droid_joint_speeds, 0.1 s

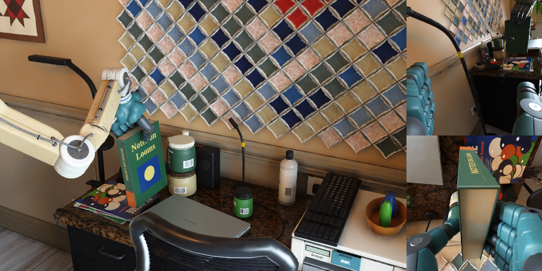R joints 26 49 100 50 -95 -71, 598 -419 1084, 43 6 -90, 4 100 8, 37, tips 0 -36 180, 43 27 183, 14 27 183, -14 27 183, -43 27 183. L joints 18 40 52 129 -77 -25, 587 353 995, 52 -85 -7, -85 -49 -21, 156, tips 0 97 180, 43 -93 183, 14 -93 183, -14 -93 183, -43 -93 183. Torso joints 621. Camera -656 -1390 1716, 81 45 -38, 48 -88 -1

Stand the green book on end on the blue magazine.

[0.13, -0.69, 0.18, -0.62, -0.45, 0.09, 0.86, 0.000, 0.000, 0.000, 0.000, 0.000, 0.000, 0.000, 0.000, 0.000, 0.000, 0.000, 0.000, 0.000, 0.000, 0.000, -0.01, 0.00, 0.02, 0.00, 0.01, 0.01, 0.00, 0.000, 0.000, 0.000, 0.000, 0.000, 0.000, 0.000, 0.000, 0.000, 0.000, 0.000, 0.000, 0.000, 0.000, 0.000, 0.000]
